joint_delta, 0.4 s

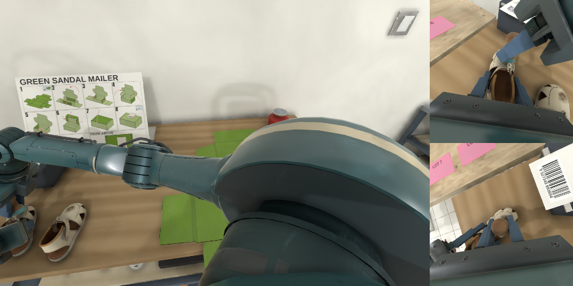R joints 65 8 -47 47 54 -73 -4, 675 -71 57, 31 31 -90, 51 -85 -12, 27. L joints 82 11 -111 74 -146 35 -106, 628 -44 29, 68 -36 -64, -47 -88 -1, 47. Torso joints 357. Base. Head -60 38. Camera 72 -75 498, 40 -68 -61, -86 -50 0

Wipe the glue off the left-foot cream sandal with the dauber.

R520478505427510517459473 L499497498493505496496490 B500500500 E500500
